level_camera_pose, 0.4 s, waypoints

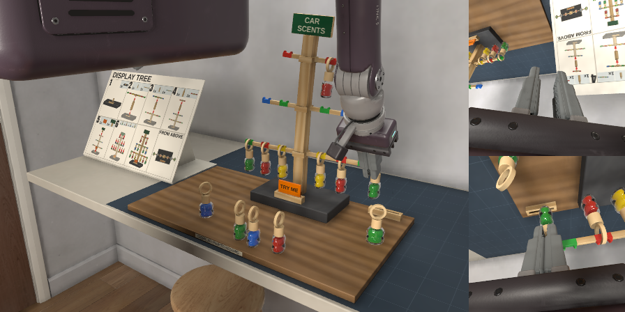R 267 290 754, 30 87 39, -79 0 61, 4. L -237 103 1016, 46 87 20, -39 0 92, 21. Base. Camera 432, 0 32 95, 100 1 0
R567572439530587539421500561004 L441526504546587520461500592021 B500500500

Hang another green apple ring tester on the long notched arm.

R564572441530587539420500561000
